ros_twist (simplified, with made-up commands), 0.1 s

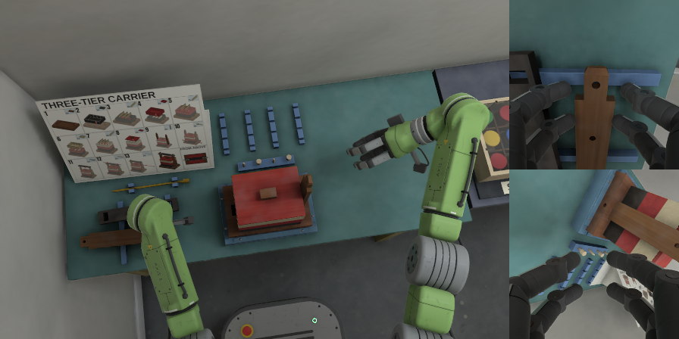R 554 -219 190, 0 71 -70, -50 61 62, 24, tips 18 -20 147, 18 20 147, -18 20 147, -18 -20 147. L 461 300 29, 0 12 -99, -100 1 0, 47, tips 18 33 147, 18 -30 146, -18 -27 147, -18 27 147. Base. Camera 268 67 1235, 26 -3 -96, -14 -99 -1

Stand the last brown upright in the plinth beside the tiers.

right_twist: {linear: {x: 0.000, y: 0.000, z: 0.000}, angular: {x: 0.00, y: 0.00, z: 0.00}}
right_gripper: {position: 0.025}
right_thumb: {thumb_x: 0.000, thumb_y: 0.000, thumb_z: 0.000}
right_index: {index_x: 0.000, index_y: 0.000, index_z: 0.000}
right_middle: {middle_x: 0.000, middle_y: 0.000, middle_z: 0.000}
right_ring: {ring_x: 0.000, ring_y: 0.000, ring_z: 0.000}
left_twist: {linear: {x: 0.000, y: 0.000, z: 0.000}, angular: {x: 0.00, y: 0.00, z: 0.00}}
left_gripper: {position: 0.029}
left_thumb: {thumb_x: -0.001, thumb_y: -0.014, thumb_z: 0.003}
left_index: {index_x: 0.000, index_y: 0.000, index_z: 0.000}
left_middle: {middle_x: 0.000, middle_y: -0.023, middle_z: 0.001}
left_ring: {ring_x: 0.000, ring_y: 0.022, ring_z: 0.001}
cmd_vel: {linear: {x: 0.000, y: 0.000}, angular: {z: 0.00}}
